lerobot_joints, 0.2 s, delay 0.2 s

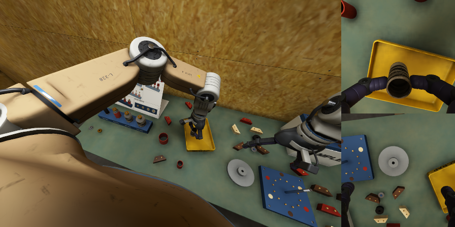R joints 107 28 -99 112 -84 13 84, 356 -203 262, 0 0 -100, 0 100 0, 126, tips 0 -74 146, 0 74 147. L joints 92 -5 -117 71 -65 11 34, 405 67 120, -1 0 -100, 70 72 0, 25, tips 0 22 130, 0 -20 130. Torso joints 646. Base. Head 28 51. Camera 84 35 659, 55 29 -78, 47 -88 0
{"right_j1.pos": 106.6, "right_j2.pos": 28.1, "right_j3.pos": -98.5, "right_j4.pos": 112.0, "right_j5.pos": -83.8, "right_j6.pos": 13.0, "right_j7.pos": 83.5, "right_grip.pos": 100, "right_thumb_x.pos": 0.0, "right_thumb_y.pos": -74.4, "right_thumb_z.pos": 146.1, "right_index_x.pos": 0.0, "right_index_y.pos": 73.7, "right_index_z.pos": 146.7, "left_j1.pos": 92.0, "left_j2.pos": -5.0, "left_j3.pos": -117.3, "left_j4.pos": 70.9, "left_j5.pos": -64.6, "left_j6.pos": 10.5, "left_j7.pos": 33.6, "left_grip.pos": 20, "left_thumb_x.pos": 0.0, "left_thumb_y.pos": 22.1, "left_thumb_z.pos": 129.7, "left_index_x.pos": 0.0, "left_index_y.pos": -19.6, "left_index_z.pos": 130.1, "t1.pos": 645.8, "forward.pos": 0.0, "left.pos": 0.0, "turn_left.pos": 0.0, "pan.pos": 27.9, "tilt.pos": 51.5}

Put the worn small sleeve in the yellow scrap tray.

{"right_j1.pos": 106.6, "right_j2.pos": 28.1, "right_j3.pos": -98.5, "right_j4.pos": 112.0, "right_j5.pos": -83.9, "right_j6.pos": 13.0, "right_j7.pos": 83.6, "right_grip.pos": 100, "right_thumb_x.pos": 0.0, "right_thumb_y.pos": -74.4, "right_thumb_z.pos": 146.1, "right_index_x.pos": 0.0, "right_index_y.pos": 73.6, "right_index_z.pos": 146.8, "left_j1.pos": 82.4, "left_j2.pos": -8.4, "left_j3.pos": -122.6, "left_j4.pos": 60.1, "left_j5.pos": -58.7, "left_j6.pos": 8.0, "left_j7.pos": 28.8, "left_grip.pos": 8, "left_thumb_x.pos": 0.0, "left_thumb_y.pos": 17.0, "left_thumb_z.pos": 127.6, "left_index_x.pos": 0.0, "left_index_y.pos": -11.0, "left_index_z.pos": 126.9, "t1.pos": 645.8, "forward.pos": 0.0, "left.pos": 0.0, "turn_left.pos": 0.0, "pan.pos": 27.9, "tilt.pos": 51.5}
